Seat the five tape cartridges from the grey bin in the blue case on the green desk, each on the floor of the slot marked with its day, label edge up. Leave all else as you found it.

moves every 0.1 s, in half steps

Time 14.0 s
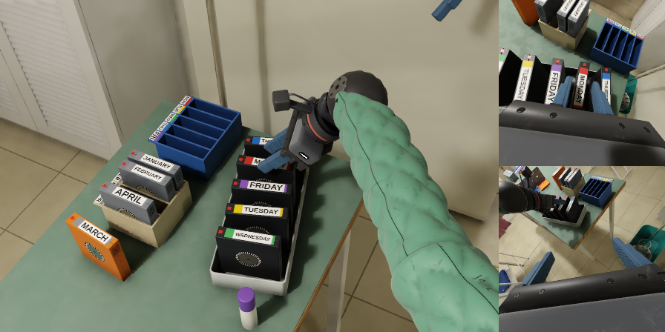C549 R566655477434565463465516592110e702693518 L496693421435574517526500597036e558625290

L502544499
R504496499 L502530499
L504516499
hold
hold
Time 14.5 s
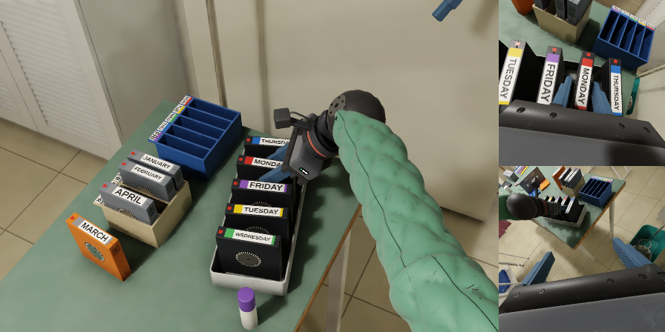C549 R566655477434565463465516592110e702693518 L496700421435574517526500597036e558630291

L502496499500498500464
hold
hold
hold
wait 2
L504480499e497492511
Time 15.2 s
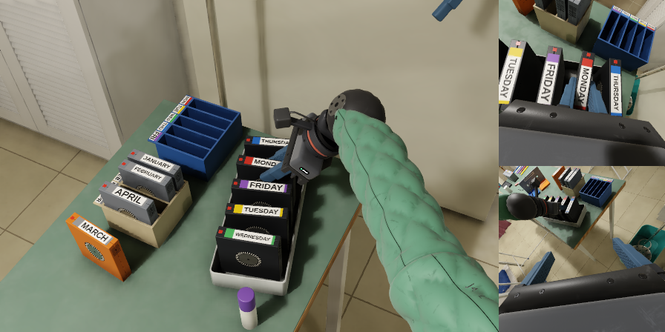C549 R566655477434565463465516592110e702693518 L496700421435574517525500597022e558630291

L504460499e496482507
L502428499e495474505
L502408501e495466504
L499388504501502502500e494460508
L498390513e492456517
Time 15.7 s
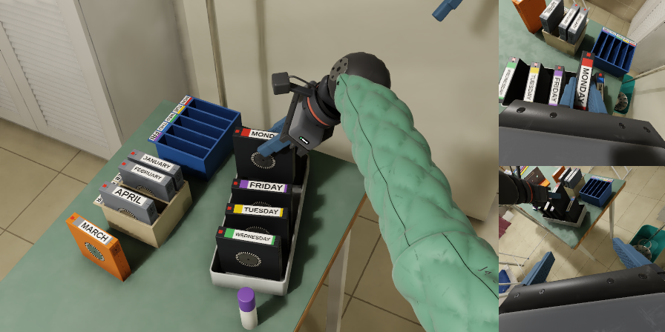C549 R566655477434565463465516592110e702693518 L496680421435574517526500597022e558621289

L482404538500506500500
L467428566500512500500
L454458588501516502500
L451484597501518502500
L448496602501518502500e491510608
